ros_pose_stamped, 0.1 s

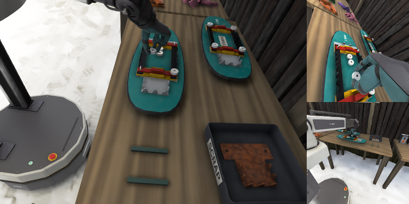R 682 -30 953, 1 -1 -100, 65 76 0, 19, tips 15 30 122, 23 64 123, 6 65 123, -8 28 64, -17 31 56. Base. Camera 705 -640 1338, 1 68 -73, 99 10 10
pose: {position: {x: 0.6820, y: -0.0300, z: 0.9530}, orientation: {x: 0.343, y: 0.939, z: -0.002, w: 0.006}}
gripper: {position: 0.0192}
thumb: {thumb_x: 0.0153, thumb_y: 0.0305, thumb_z: 0.1217}
index: {index_x: 0.0232, index_y: 0.0639, index_z: 0.1227}
middle: {middle_x: 0.0056, middle_y: 0.0654, middle_z: 0.1228}
ring: {ring_x: -0.0078, ring_y: 0.0284, ring_z: 0.0639}
little: {little_x: -0.0169, little_y: 0.0306, little_z: 0.0560}
base: {forward: 0.0000, left: 0.0000, turn_left: 0.000}

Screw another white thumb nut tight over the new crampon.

pose: {position: {x: 0.6726, y: -0.0468, z: 0.9521}, orientation: {x: 0.167, y: 0.986, z: -0.002, w: 0.002}}
gripper: {position: 0.0042}
thumb: {thumb_x: 0.0163, thumb_y: 0.0443, thumb_z: 0.1169}
index: {index_x: 0.0223, index_y: 0.0572, index_z: 0.1211}
middle: {middle_x: 0.0055, middle_y: 0.0576, middle_z: 0.1201}
ring: {ring_x: -0.0080, ring_y: 0.0286, ring_z: 0.0624}
little: {little_x: -0.0164, little_y: 0.0306, little_z: 0.0567}
base: {forward: 0.0001, left: 0.0000, turn_left: 0.000}
